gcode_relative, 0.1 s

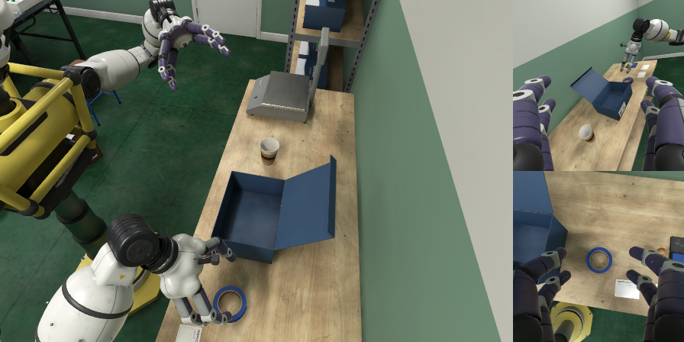R 785 -258 198, 46 10 -88, 18 -98 -1, 135, tips 29 -81 234, 29 80 235, -29 80 235, -29 -80 235. L 528 386 484, 66 -73 -19, -73 -56 -39, 202, tips 29 117 235, 29 -117 234, -29 -117 234, -29 117 234. Camera 916 -504 1061, -10 62 -78, 98 21 4

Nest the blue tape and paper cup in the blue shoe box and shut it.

T1 G91 G1 X8.4 Y0.5 Z-19.4 A0.2 B0.8 C-1.2 S135.9
